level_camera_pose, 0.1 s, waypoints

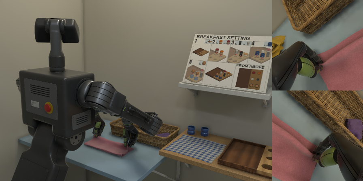R -41 671 1464, -16 95 -26, 47 31 83, 0, tips 14 35 125, 21 50 126, 5 49 126, -13 47 121, -28 49 109. L -229 673 1589, -16 95 -26, -51 -30 -80, 0, tips 15 -35 123, 22 -49 125, 3 -48 125, -13 -47 122, -27 -49 110. Base. Camera 707, 1 23 97, 100 -2 0
R490668616484595474547531583000t500500500i500500500m500500500r500500500l500500500 L443668647484595474449470420000t500500500i500500500m500500500r500500500l500500500 B500500500

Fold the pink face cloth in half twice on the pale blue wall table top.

R490668616484595474548531582000t505537482i498479490m500488493 L443668647484596475449470419000t505467484i496521489m502510495l500499500
